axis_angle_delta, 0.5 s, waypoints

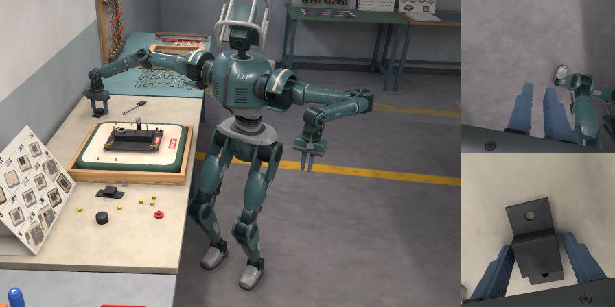R 146 -796 14, 0 0 -100, 27 -96 -1, 58. L 295 453 187, -1 -1 -100, 11 -99 1, 14. Base. Camera 1635 917 1030, -75 -44 -50, -53 85 4

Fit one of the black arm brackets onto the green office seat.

right position: 0.0 0.0 0.0; rotation: -0.44 -0.90 -0.04 0.6; gripper: 3.4
left position: 0.0 0.0 0.0; gripper: 1.3
base: 0.0 0.0 0.0
